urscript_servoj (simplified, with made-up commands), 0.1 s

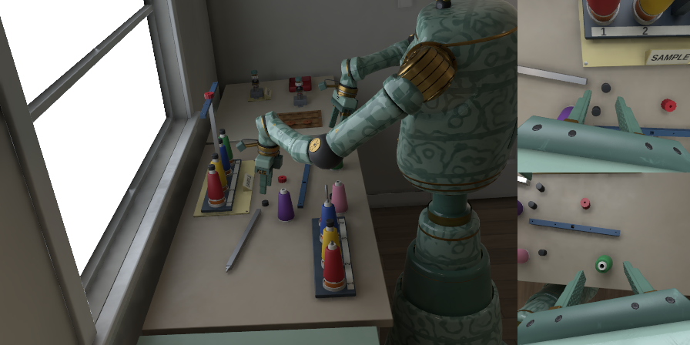R joints 43 56 -62 122 77 -86 -131, 406 -213 148, 28 20 -94, 58 -81 0, 68. L joints 50 9 -54 65 65 -102 -102, 546 100 74, 17 2 -99, 9 -100 -1, 44. Torso joints 436. Base. Camera -158 1555 936, 40 -80 -45, -91 -39 -11
right: servoj([0.7579, 0.9815, -1.0821, 2.1276, 1.3395, -1.4944, -2.2786])
right: rq_move(97)
left: servoj([0.8733, 0.1631, -0.9405, 1.1292, 1.1383, -1.7763, -1.7867])
left: rq_move(153)
set_torso([0.436])
set_base([0.000, 0.000, 0.0000])

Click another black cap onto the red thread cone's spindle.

right: servoj([0.7548, 0.9830, -1.0831, 2.1310, 1.3336, -1.4938, -2.2744])
left: servoj([0.8699, 0.1467, -0.9528, 1.0803, 1.1030, -1.7224, -1.8089])
